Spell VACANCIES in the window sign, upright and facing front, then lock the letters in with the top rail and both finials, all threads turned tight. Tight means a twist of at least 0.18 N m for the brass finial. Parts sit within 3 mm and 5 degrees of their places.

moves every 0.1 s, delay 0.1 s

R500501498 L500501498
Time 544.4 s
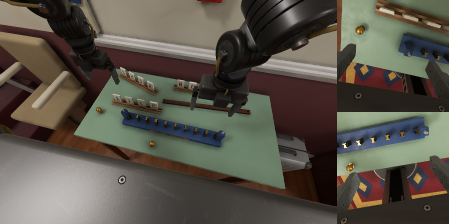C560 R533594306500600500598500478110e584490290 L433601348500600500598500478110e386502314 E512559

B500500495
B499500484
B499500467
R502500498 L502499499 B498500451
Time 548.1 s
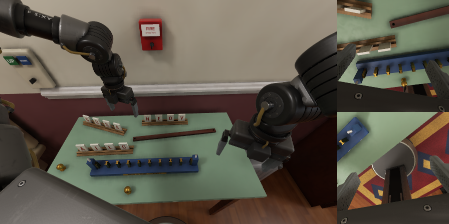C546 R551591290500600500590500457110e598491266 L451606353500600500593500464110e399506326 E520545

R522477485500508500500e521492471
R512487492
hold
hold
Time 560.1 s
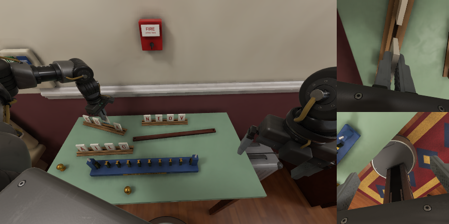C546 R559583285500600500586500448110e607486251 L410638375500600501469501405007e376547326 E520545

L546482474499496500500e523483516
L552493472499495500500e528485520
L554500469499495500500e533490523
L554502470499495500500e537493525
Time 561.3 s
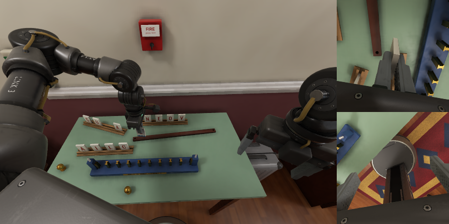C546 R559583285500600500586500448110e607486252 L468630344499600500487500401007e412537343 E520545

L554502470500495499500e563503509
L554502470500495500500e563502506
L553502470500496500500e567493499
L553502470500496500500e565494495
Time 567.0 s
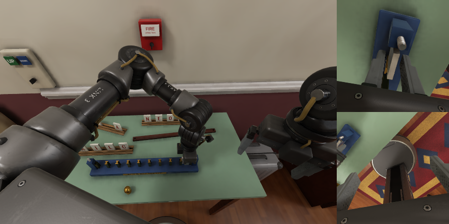C546 R559583285500600500586500448110e607486251 L519647317500600500502500400024e472549342 E520545

hold
L499486499e499487499
L498471501
L494459509
L488460519
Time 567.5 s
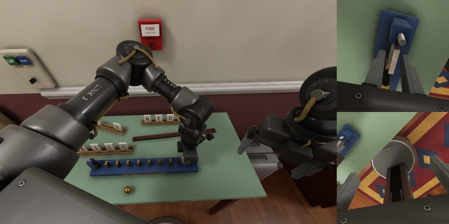C546 R559583285500600500586500448110e607486251 L518642317500600500502500400024e471544341 E520545

L481473534
L477489544
L474502550
L473508551e469506507
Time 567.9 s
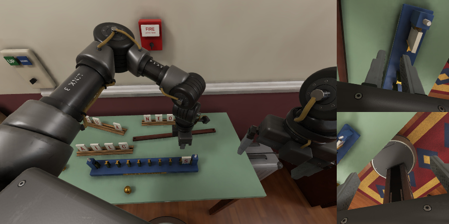C546 R559583285500600500586500448110e607486252 L512631329500600500502500400024e459535344 E520545

L473510550e475507505
L473510551e479508504
L474510551e484509503
L473510551
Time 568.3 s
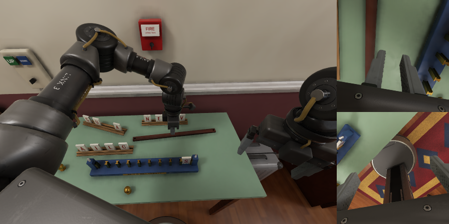C546 R559583285500600500586500448110e607486251 L503634350500600499502499400024e447536346 E520545

L473510550
L473510550
L474510548
L476509545
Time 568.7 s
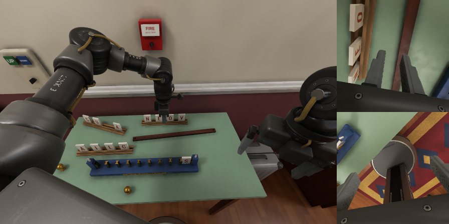C546 R559583285500600500586500448110e607485251 L492638371500600499502499400024e441539347 E520545

L482507533
L489504521
L494502509
hold
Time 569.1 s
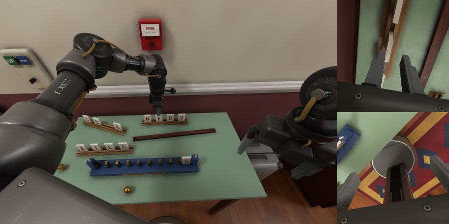C546 R559583285500600500586500448110e607485251 L485641386500600499502499400024e441542348 E520545

hold
hold
hold
L500509497
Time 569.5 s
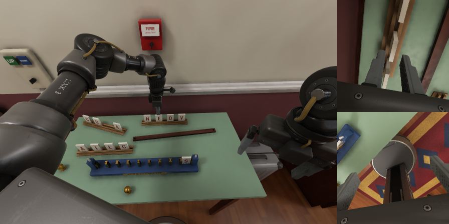C546 R559583285500600500586500448110e607485251 L485641387500600500502500400024e441543348 E520545

L500518497
L500525497
L499525498
L499520498
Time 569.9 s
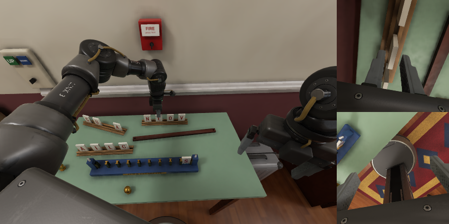C546 R559583285500600500586500448110e607485251 L485647387500600500502500400024e442547348 E520545

L499515497
hold
L499503497
hold
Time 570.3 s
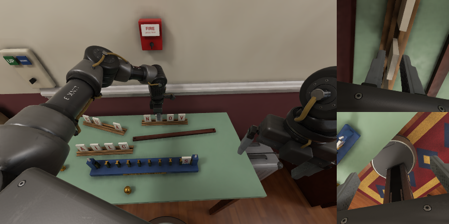C546 R559583285500600500586500448110e607485251 L485652387500600500502500400024e443551348 E520545

L499501498500500500476
hold
hold
hold
hold
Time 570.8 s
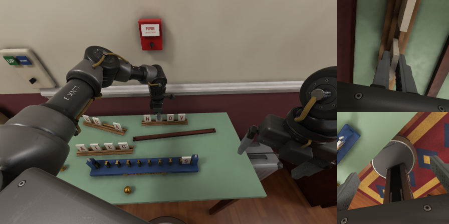C546 R559583285500600500586500448110e607485251 L485652387500600500502500400008e443551348 E520545

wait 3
L499486497
L500473493
L506468478
L510475460
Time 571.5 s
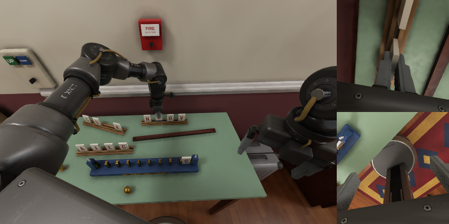C546 R559583285500600500586500448110e607485251 L485647386500600500502500400007e441548348 E520545

L514483449
L517488445e505492499
L517492443e511493499
L518492443
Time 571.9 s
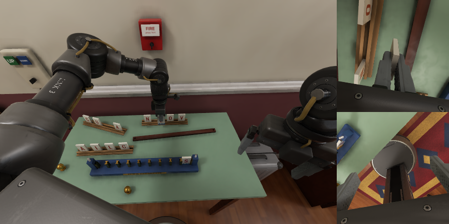C546 R559583285500600500586500448110e607486251 L490639369500600501502501400007e437542348 E520545

L518492442
L518492441
L518492442
L518492442
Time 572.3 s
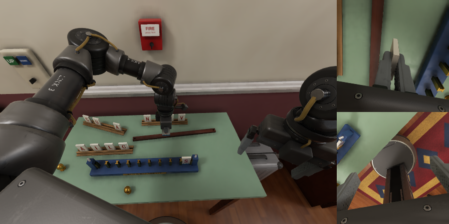C546 R559583285500600500586500448110e607485251 L497636347500600500502500400007e441539347 E520545

L518492443e533496496
L517493445
L514497453
L511502464
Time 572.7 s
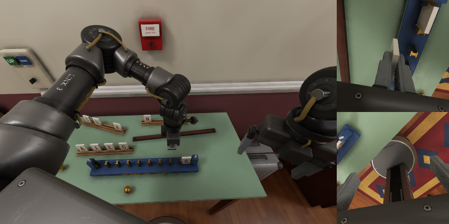C546 R559583285500600500586500448110e607486251 L504633326500600500502500400007e453537345 E520545

L506506479
L502508492
hold
L499503499
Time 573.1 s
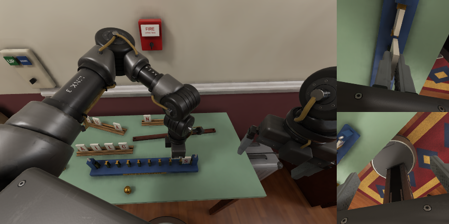C546 R559583285500600500586500448110e607486251 L507634316500600500502500400007e461538344 E520545

hold
hold
L500502498
L500503499
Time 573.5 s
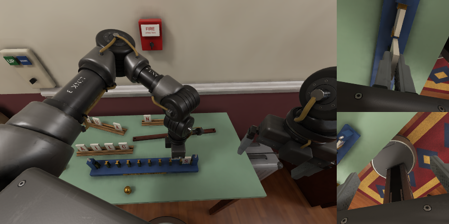C546 R559583285500600500586500448110e607486251 L507635316500600500502500400007e461539344 E520545

L499504499
L499505499
L499506498
L500505498
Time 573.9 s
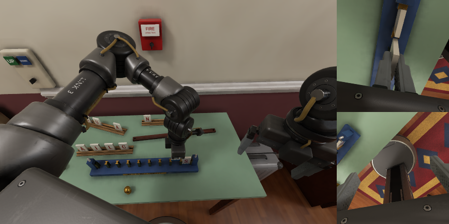C546 R559583285500600500586500448110e607486251 L507636316500600500502500400007e461540344 E520545

L500503498
hold
hold
hold
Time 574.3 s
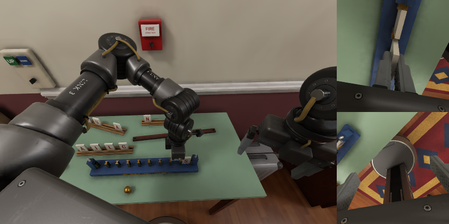C546 R559583285500600500586500448110e607486251 L507637316500600500502500400007e461541345 E520545

L499509498
L499517498
L500522498
L500521499
L499516499
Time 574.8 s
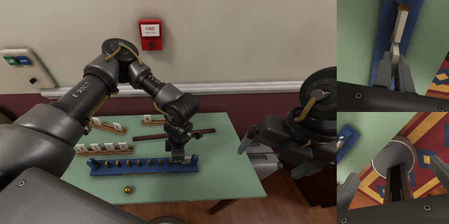C546 R559583285500600500586500448110e607486251 L507642316500600500502500400007e462546345 E520545

L499511498501500500517
L499505498
hold
hold
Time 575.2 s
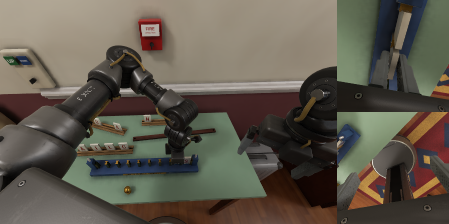C546 R559583285500600500586500448110e607486251 L507647316500600500502500400021e463550345 E520545

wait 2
R499499499 L500499498
R499494498e501498506 L500494498e498493501
R499487498e501491507 L500487498e498486501
R499479498e501483507 L500479499e497479501
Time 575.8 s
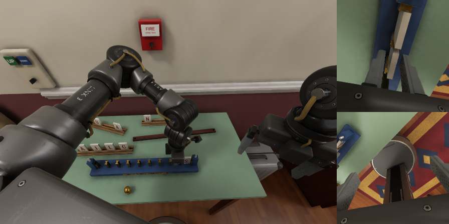C546 R559583285500600500586500448110e607485251 L507647316500600500502500400024e463549345 E520545

R498474498e501480505 L499474498e496476501
R498471498e500478502 L499471498e496473501
R498474498e500480503 L499473498e496475501
R499478499e501482506 L500478498e497479501
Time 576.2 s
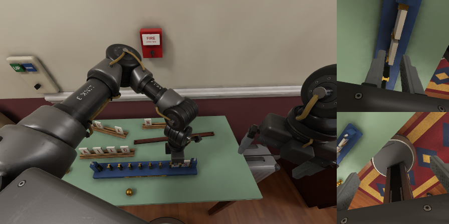C546 R559582285500600500586500448110e607485250 L507646316500600500502500400024e463548345 E520545

R499479498e501483507 L500479498e497481501
R499478499e501482507 L500479499e497480501
R499478498e501482507 L499478499e496480501
R499479498e501482508 L499479498e497480501
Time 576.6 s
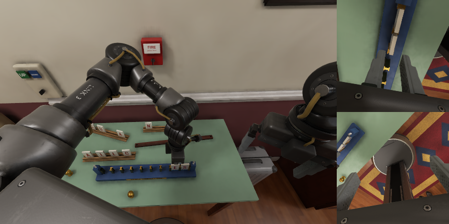C546 R559581285500600500586500448110e607485250 L507645316500600500502500400024e462548345 E520545

R499478498e501481507 L499478497e497479501
R499477498e500481507 L500477498e497478501
R499479498e500482508 L500478498e497479501
R498484498e500485511 L500484498e498483501
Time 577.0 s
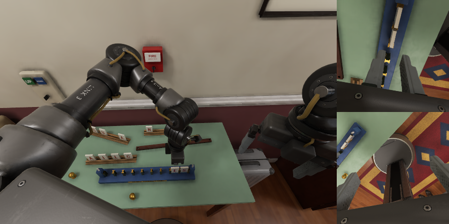C546 R559582285500600500586500448110e607485250 L507646316500600500502500400024e463548345 E520545

R498492498e500493511 L499492498
hold
hold
R499500499
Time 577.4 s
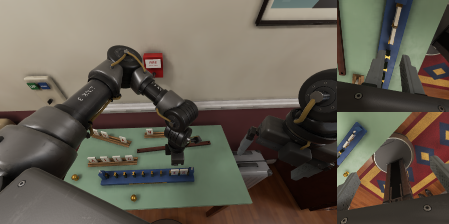C546 R559584285500600500586500448110e607486251 L507648316500600500502500400024e463550345 E520545

hold
hold
L492502499
L482505502
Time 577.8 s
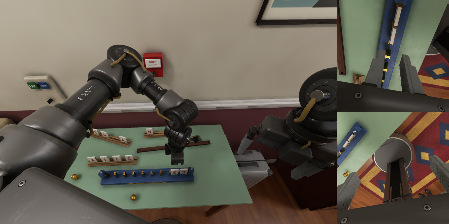C546 R559583285500600500586500448110e607486251 L507647316500600500502500400024e463549344 E520545

L467509505
L456512507
L447515508500499500500
L445515509e441511505
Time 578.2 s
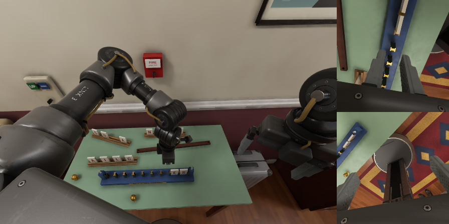C546 R559583285500600500586500448110e607486251 L496650318500600500502500400024e452552347 E520545

L444516509e439509501
Re501505506 L445515509500500500500
L444515509
L444516509
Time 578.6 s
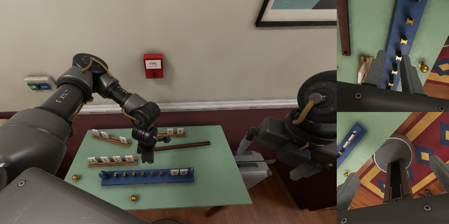C546 R559584285500600500586500448110e607486252 L474657323500600500502500400024e429557348 E520545

L444514509
L443516509
L444516510e440512473
L444516510
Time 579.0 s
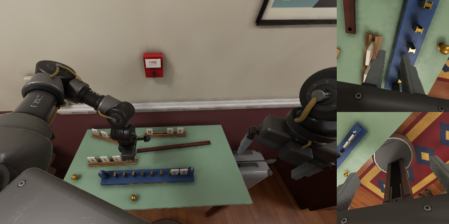C546 R559583285500600500586500448110e607486251 L452662328500600500502500400024e402560341 E520545

L444515510
L444515510
L444515510
L445515509500499500500
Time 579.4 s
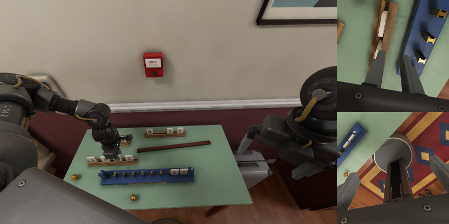C546 R559583285500600500586500448110e607485251 L431668332500600500502500400024e379562328 E520545

L450514508
L458512507
L471508505
L483504503
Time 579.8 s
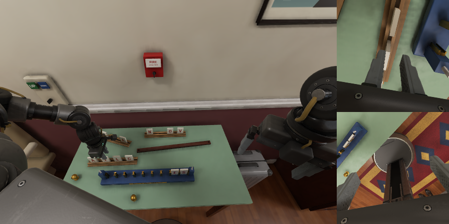C546 R559583285500600500586500448110e607485251 L411673336500600499503499400024e367563316 E520545

L492502501
hold
hold
hold
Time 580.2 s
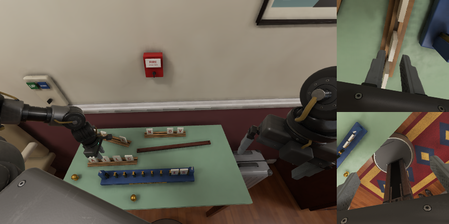C546 R559583285500600500586500448110e607485251 L406674338500600500503500400024e364563313 E520545

L501509498
L501519499
L501525499500501500500
L500524499
